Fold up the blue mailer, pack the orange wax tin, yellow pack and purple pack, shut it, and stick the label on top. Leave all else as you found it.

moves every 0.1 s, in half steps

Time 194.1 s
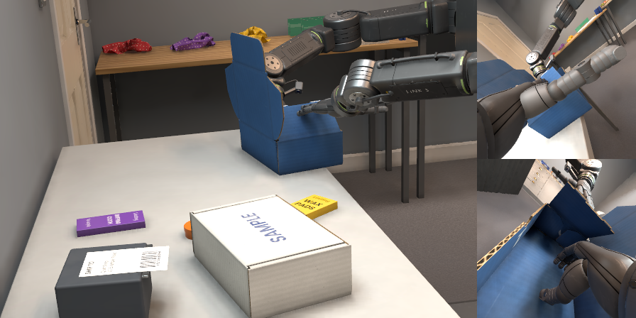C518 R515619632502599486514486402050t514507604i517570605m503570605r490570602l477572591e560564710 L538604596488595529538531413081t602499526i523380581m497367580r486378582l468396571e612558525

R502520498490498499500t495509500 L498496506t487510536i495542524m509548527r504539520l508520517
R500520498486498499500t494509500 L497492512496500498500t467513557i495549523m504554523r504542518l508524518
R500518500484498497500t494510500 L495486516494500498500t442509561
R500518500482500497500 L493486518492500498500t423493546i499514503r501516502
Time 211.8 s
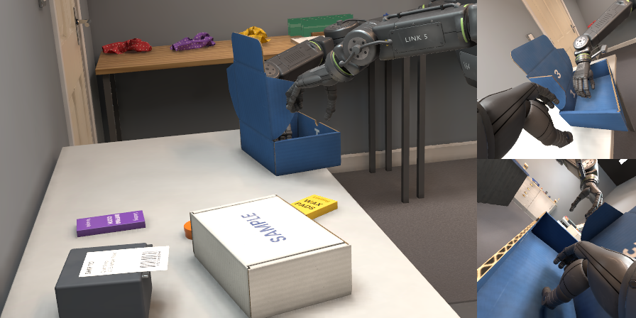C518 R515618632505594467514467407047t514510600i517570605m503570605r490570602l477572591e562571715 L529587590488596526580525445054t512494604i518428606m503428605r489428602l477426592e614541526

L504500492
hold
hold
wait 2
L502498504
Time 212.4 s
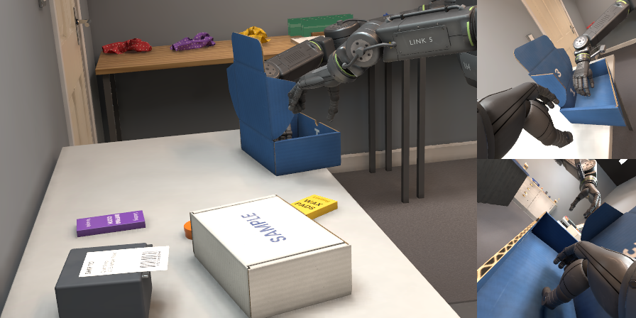C518 R515618632505594467514467407047t514510600i517570605m503570605r490570602l477572591e562571714 L529588588488596526579524444054t512494604i518428606m503428605r489428602l477426592e615541525

hold
hold
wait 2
R506514504 L502500504498502500500 B501499502
R510514509498502500500 L504500508 B503499504
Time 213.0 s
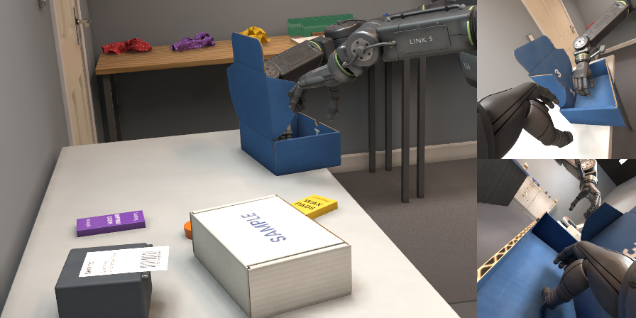C518 R515618632505594467515467407047t514510600i517570605m503570605r490570602l477572591e562571715 L530587589488596526579524444054t512494604i518428606m503428605r489428602l477426592e615541525

R513514515 L505500514500504500500 B505498507
R517514519498504498500 L507500518500504500500 B507497509
R521514523498506498500 L509500520500506500500 B509496512
R527514527498508500500 L511498525500506500500 B511495515
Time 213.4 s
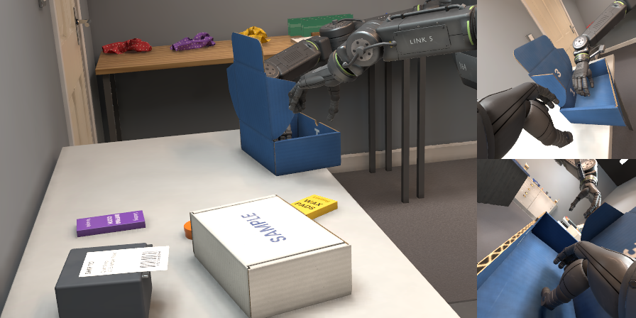C518 R514618632505594467515467407048t515509600i517570605m503570605r490570602l477572591e558571717 L529587588488596525580524444054t512494604i518428606m503428605r489428602l477426592e615541525

R530514532498508500500 L513498527500508500500 B513494517
R532514536498508500500 L516500531500510500500 B514494518
R534514538498508498500t499490501 L518500533500510500500 B514494519
R536514540496510498500 L518500533500510500500 B515494520
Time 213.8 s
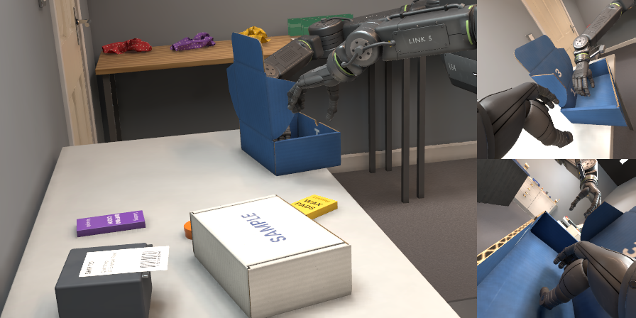C518 R514618632505594468515467407049t517509600i517570605m503570605r490570602l477572591e552570723 L529587588488596525580524445054t512494604i518428606m503428605r489428602l477426592e614541525

R538514540496510500500t497490501 L520500533500510500500 B515494521
R538514540498510500500 L518500535500510500500 B515494520
R538516538498510500500t496490500e523494553 L518500533500510500500 B515493520
R538516536498510500500 L518500533500510500500 B514493519
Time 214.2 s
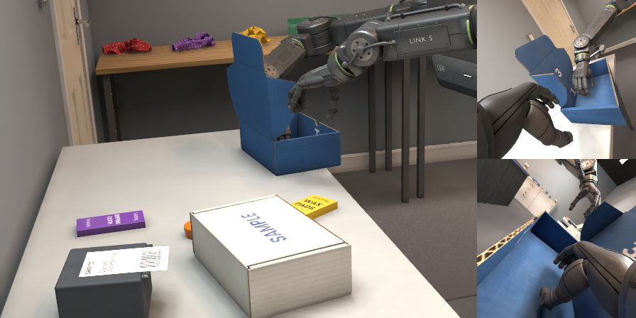C518 R514618632505594467515467407049t516508600i517570605m503570605r490570602l477572591e544568728 L529587588488596525580524445054t512494604i518428606m503428605r489428602l477426592e614541525

R534514536498508498500t496491501 L516500531500510500500 B513494518
R532514534498508498500t495491501 L515500529500508500500 B512495516
R529514530498506500500 L515498525500508500500 B511496515
R525514525496506500500 L511500521 B509496513
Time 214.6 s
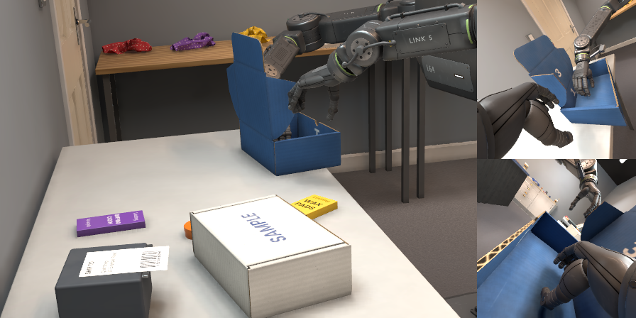C518 R514619632505594468514467407048t515509600i517570605m503570605r490570602l477572591e538566731 L529587588488596525580524444054t512494604i518428606m503428605r489428602l477426592e614540525

R521514521 L509500518500506498500 B507497510
R515514515498504500500t496490501 L507500514 B505497507
R511514511t496490501 B503499504
L504500504500502500500
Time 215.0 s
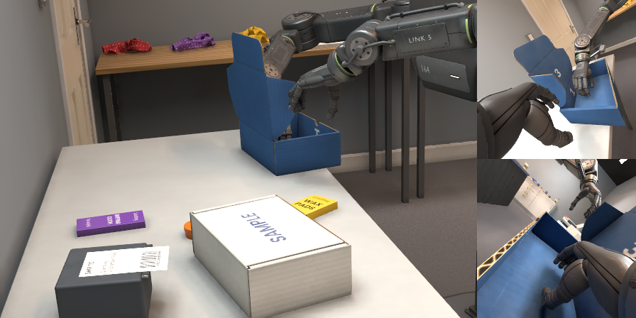C518 R515619632505594467514467407047t514510600i517570605m503570605r490570602l477572591e535565733 L529587589489596525580524444054t512494604i518428606m503428605r489428602l477426592e614540525

L502500502
hold
Rt498488501
hold
Rt499488501
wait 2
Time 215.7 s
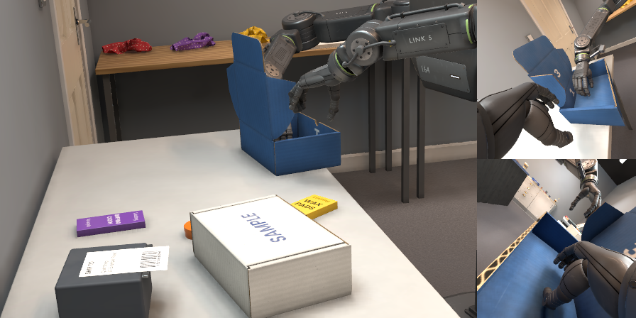C518 R515619632504594468514467407047t512511600i517570605m503570605r490570602l477572591e535565733 L530587589489596525579524444054t512494604i518428606m503428605r489428602l477426592e614540525

R500480502500500500500t500486501i500502500m500502500r500503500 L543500512t500497501i500503500m500502500r500502500l500502500
R500458500 L581500524t501490500
R500416500 L596498541498500500500t500498500i500501500l500500499
R506382502t500501502e503444512 L577498554494500500500t500492500i500503500m500503500l500500499
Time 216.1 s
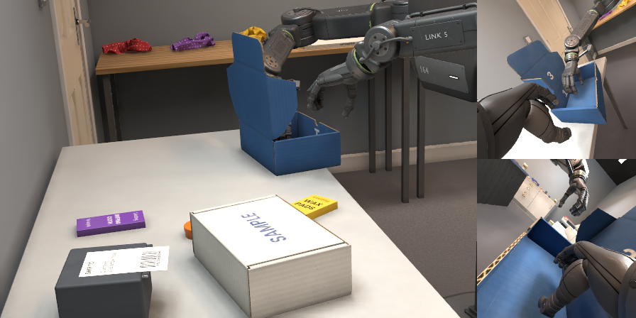C518 R515611632505595468514468406061t512498601i517571605m503572605r490573602l477572591e536562734 L540588593489596524579524444046t513488604i517430606m503429605r489430602l477427592e621540523

R503368512500502500500t500508503e509438518 L522500573486500499500t500503500i500500499m500501500e453448526
R499376526500506496500e517442527 L467504590480500497500t500503500l500501500e389430554
R493408564502514492500e535464552 L427504602474500497500i500499500
R489442604505520488500e554478573 L417504604474498497500
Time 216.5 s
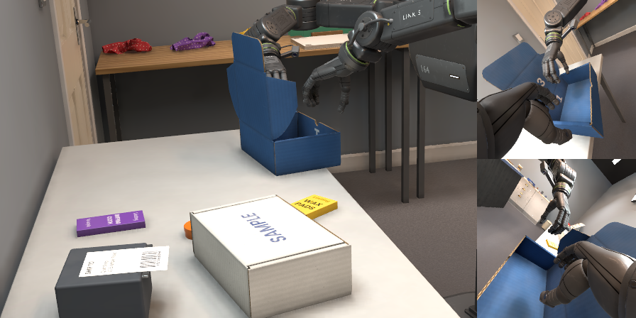C518 R514592638505595468509468406053t512506604i517572605m503572605r490573602l477572591e538553739 L536588606490599513580516442048t513491604i518430605m503430605r489430602l477428591e608531529

R487466634507526484500t500501500e572492588 L440502577
R488474646507530484500 L465500550
R488476646507530482500 L460502546498500502500
R487478642509530484500 L437508563
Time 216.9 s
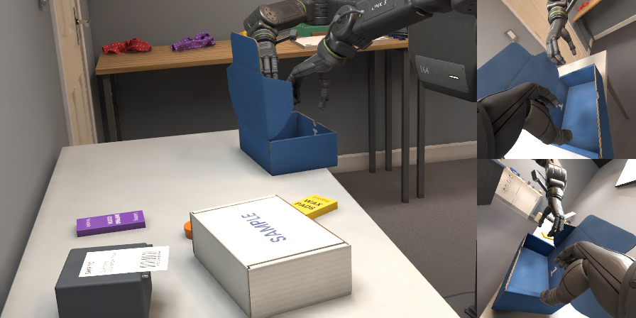C518 R512587662508595470490471405053t512507604i517572605m503572605r490573602l477572591e551552754 L527589616491599507580512441048t513491604i517430605m503430605r489430602l477428591e594526540

R467482630507526486500 L416516582
R444488615507520488500 L413528588e407516587
R412492578504512492500 L439560565
R386496540 L468596532
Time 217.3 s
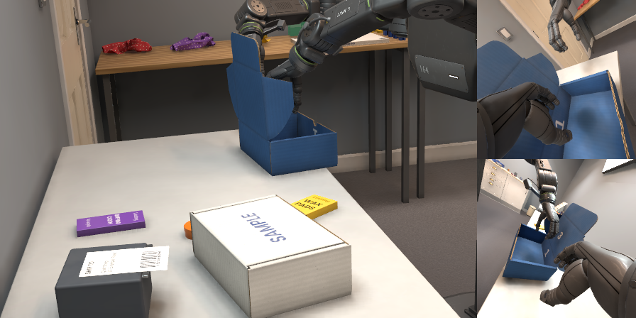C518 R502585680511595472478475406053t512507604i517572605m503572605r490573602l477572591e559553760 L514595629491599507580511441048t513491604i517430605m503430605r489430602l477428591e579528553

R370500497e414486427 L492618508
R370500465e405482409 L500618498
R405500441 L502598498
R445500431 L504574498
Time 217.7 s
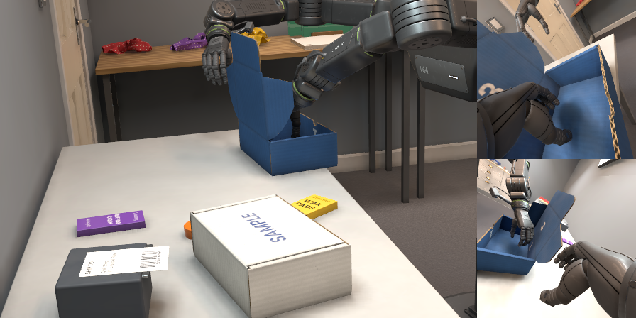C518 R482585675513595473478476406053t512507604i517572605m503572605r490573602l477572591e545551747 L513613629491599508580512441048t513491604i517430605m503430605r489430602l477428591e574541554

R481498445 L504548500
L504532498
L504524498
L502522498
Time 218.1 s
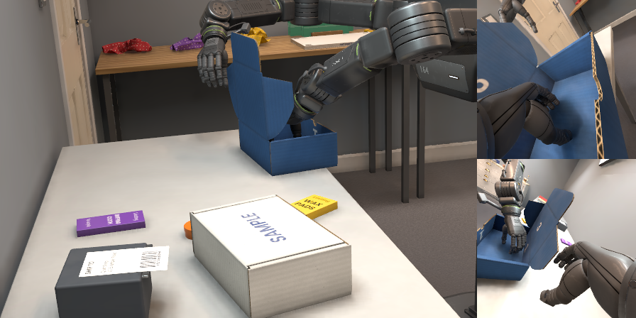C518 R481585669512596473478476406053t512507604i517572605m503572605r490573602l477572591e541550743 L514619629490599508580512441048t513491604i517430605m503430605r489430602l477428591e573547554

L502516500
hold
hold
hold
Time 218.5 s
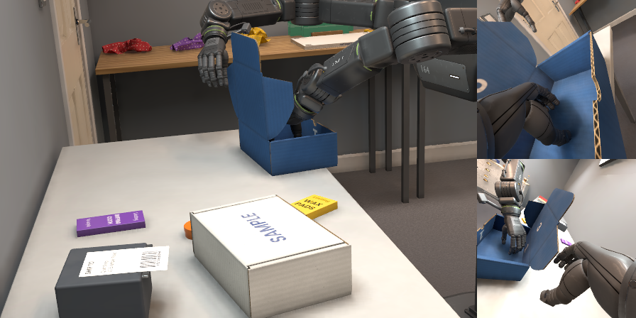C518 R481585669511596473478476406053t512507604i517572605m503572605r490573602l477572591e541550743 L514619630491599507580511441048t512491604i517430605m503430605r489430602l477428591e572547554

hold
R500500498
R498498496 Lt502501501
hold
hold
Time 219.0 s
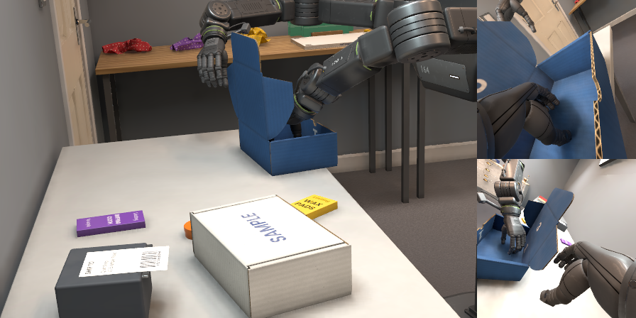C518 R481585669511596473478476406053t512507604i517572605m503572605r490573602l477572591e541550742 L514619629491599507580511441048t512491604i517430605m503430605r489430602l477428591e572547554

Lt502501501
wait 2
R522506507500506500500
R545512512500510500500
R565512517 Lt502501501
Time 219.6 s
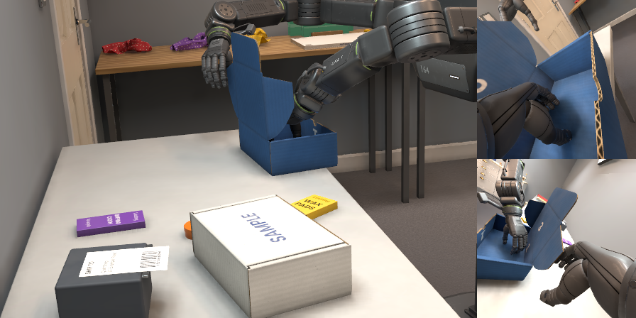C518 R485586670510596472475476406053t512507604i517572605m503572605r490573602l477572591e543551745 L514619629492599507580511441048t512491604i517430605m503430605r489430602l477428591e572547555

R571510516 L502514498
R572508506 Lt503502501
R571508492
R565504475502504500500i501500500
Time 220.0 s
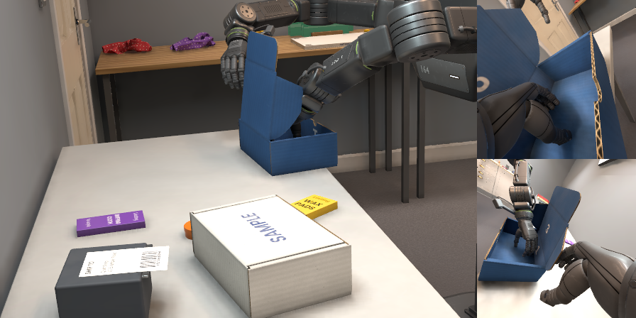C518 R495588672510596472473475407052t512507604i516571605m503572605r490573602l477572591e551552753 L514619630491599507580511441048t512491605i517430605m503430605r489430602l477428591e572547554

R558500459502510504500e519488515
R547496448502520508500i502502500e512486509
R537494442501528510500i502504500
R527492439501536514500
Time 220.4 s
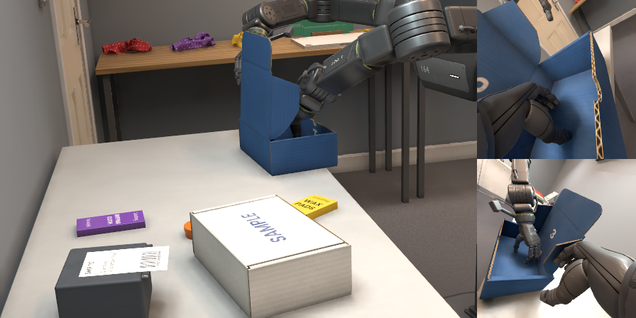C518 R503588665504596473465476409052t512507604i517569605m503572605r490573602l477572591e554550756 L514619629491599506580511441048t512490605i517430605m503430605r489430602l477428591e572547554

R521492439499540516500i502505500
R511494440497544516500 Lt504503500
R505496442493546516500
R497500444493548516500
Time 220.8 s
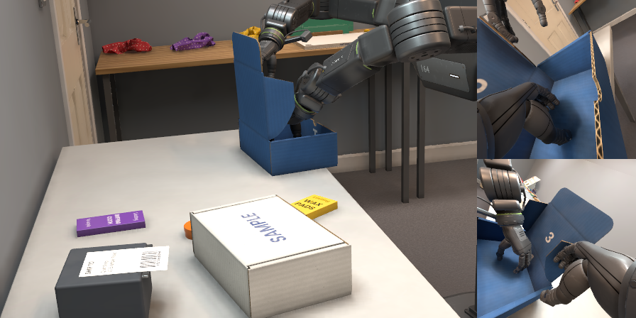C518 R505587655487596473444471422053t512507604i519573605m503570605r490573602l477572591e552548754 L514619629491599506580511441048t512491604i517430605m503430605r489430602l477428591e572547554

R491502445491548516500i500501500m501502500
R485504447491548518500i499500500m501503500
R477504451491546518500i499498500m501504500
R468504458493538516500i499498500
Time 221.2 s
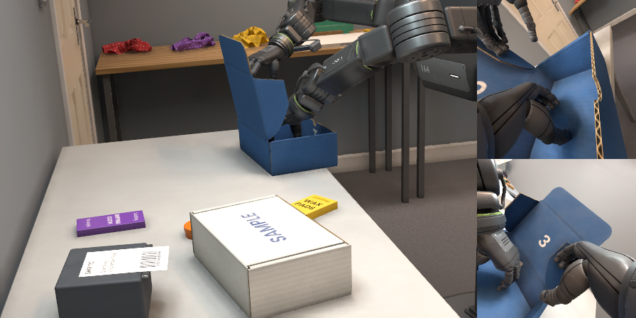C518 R502588647472592474429462441053t512507604i518573605m503570605r490573602l477572591e545548747 L514619629491599507580511441048t512491604i517430605m503430605r489430602l477428591e572547554

R464502464495528514500m501504500 Lt504504501
R471502476498516508500m501504500e474500465
Rm500505500
hold
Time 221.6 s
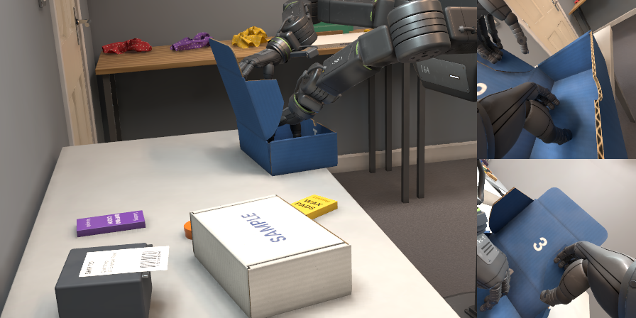C518 R497588643466591476425458449053t512507604i518572605m504571605r490573602l477572591e540549741 L514619629491599507580511441048t513490605i517430605m503430605r489430602l477428591e572547554

hold
R498500500
hold
Lt503505500
Rm499504500
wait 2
Rm499504501 Lt503505500
hold
Lt503506500
R502500502
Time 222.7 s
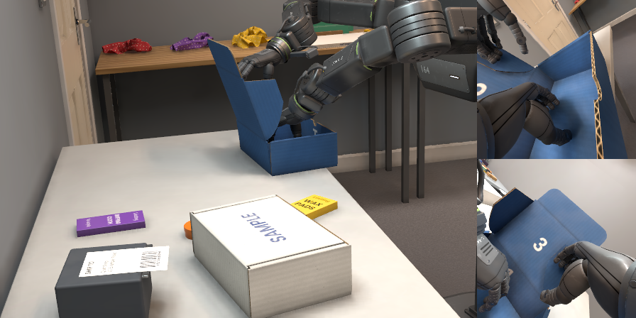C518 R497588643465591476426458449053t512507604i518572605m503573606r490573602l477572591e540549740 L514619629491599507580511441048t513491604i517430605m503430605r489430602l477428591e572547554

R515498517502490494500
R532496532507476490500
R538494548509458484500
R533494556509446480500m500500499
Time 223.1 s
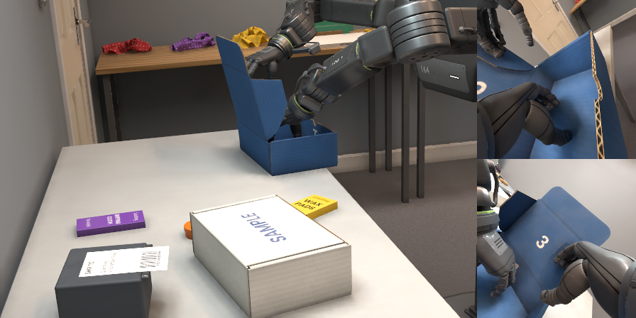C518 R501588647472593475430462440055t512507604i518572605m503575606r490573602l477572591e544548746 L514619629491599507580511441048t513491604i517430605m503430605r489430602l477428591e572547554

R523492561509440478500
R511492563507438478500m500499499 Lt503506501
R499496566503438478500m500499500
R490498570499440480500
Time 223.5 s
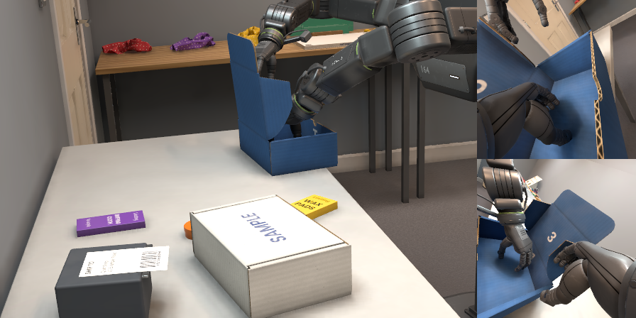C518 R505587658492596475450474417054t512507604i518572605m503574605r490573602l477572591e553547754 L514619629491599507580511441048t513491604i517430605m503430605r489430602l477428591e572547554

R482498577497454484500m500499500
R480496579497470490500m500499500
R485498559
R492498534
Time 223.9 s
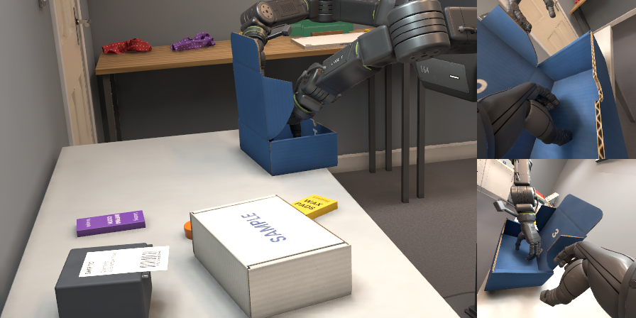C518 R502587670505596473467476409053t512507604i518572605m503573605r490573602l477572591e556551758 L514619629491599507580511441048t512491605i517430605m503430605r489430602l477428591e572547554

hold
hold
hold
R527500515 L496502500502502502500
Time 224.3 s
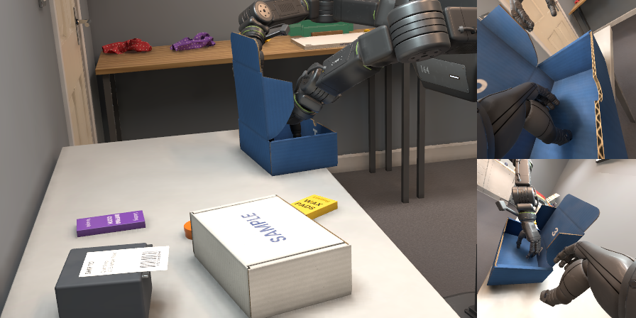C518 R502587672505596473467476409053t512507604i518572605m503573605r490573602l477572591e556551758 L514619629491599507580511441048t513491605i517430605m503430605r489430602l477428591e572547554

R552500533 L490492499502506502500e498482508
R574498548 L476488497502508502500t503506500
R576498550 L464486492
R556498535 L453488486t498497500
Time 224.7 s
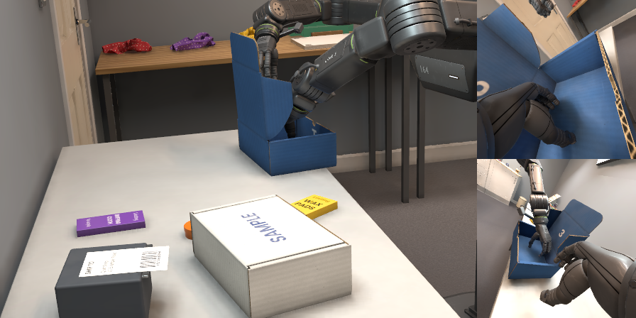C518 R512587679505596473467476409053t512507604i518572605m503573605r490573602l477572591e566554764 L509618629492599507578511438054t516497605i517430605m503430605r489430602l477428592e571543557

R533500518 L447494483t497495500
L447496483
L455496486
R502498498500500500500 L480488493e498510500
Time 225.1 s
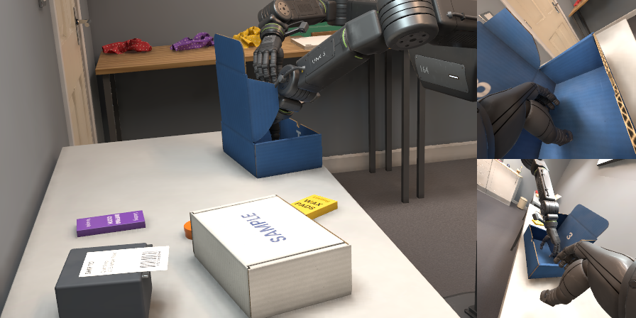C518 R514588680505596473467476409053t512507604i518572605m503573605r490573602l477572591e570555766 L501617626491599508578512438049t513492605i517430605m503430605r489430602l477428592e569541561

L506476500e507500488
R504498498 L530450506
L544426508
L558406505
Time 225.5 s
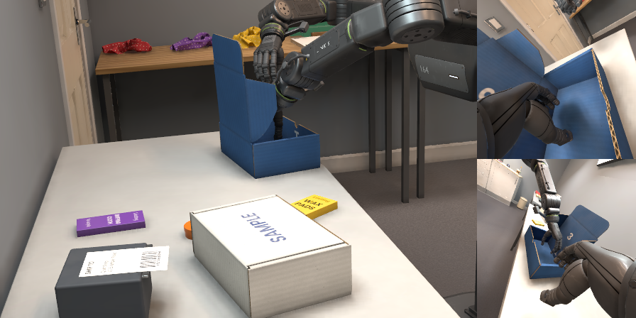C518 R514587680505596473467476409053t512507604i518572605m503573605r490573602l477572591e570555766 L505609627491599508578512438049t513492605i517430605m503430605r489430602l477428591e571539559

L568394502
L578390494e556426465
L579396492e560430465
L558426493
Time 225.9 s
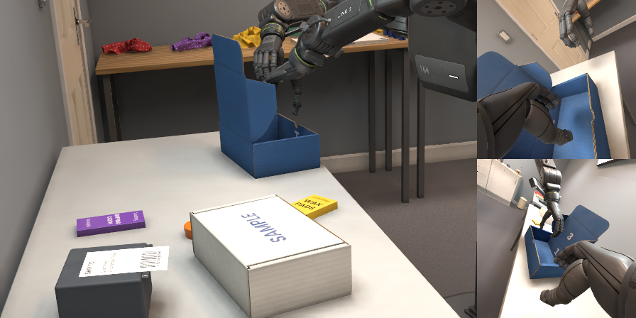C518 R514587680505596473467476409053t512507604i518572605m503573605r490573602l477572591e570556766 L515593627490599508578512438049t513492605i517430605m503430605r489430602l477428591e580527553

L534460496
hold
hold
hold
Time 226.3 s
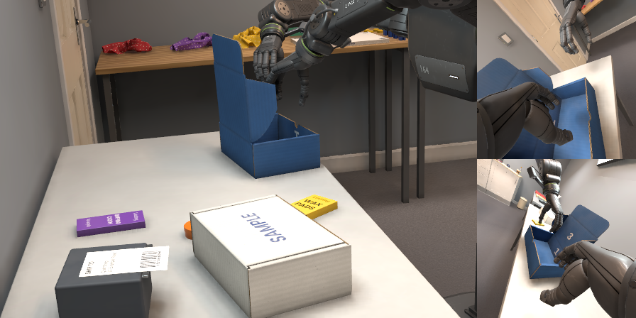C518 R514588680505596473467476409053t512507604i518572605m503573605r490573602l477572591e570556766 L519588627491599508578512438049t513492605i517430605m503430605r489430602l477428591e583524551

hold
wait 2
R504498500 L504500496
hold
hold
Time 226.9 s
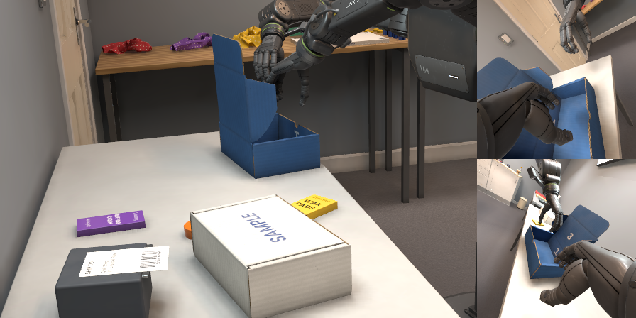C518 R515587681505596473467476409053t512507604i518572605m503573605r490573602l477572591e570556766 L519589626491599508578512438049t513492605i517430605m503430605r489430602l477428591e583524551

L504498498
hold
hold
R538496542508512502500 L535498452500490500500t500505500i500494500m500494500r500494500l500494499
R574492586516524505500e614546538 L565500403498480498500t500511500i500488500m500488500r500488500l500490498e578494430
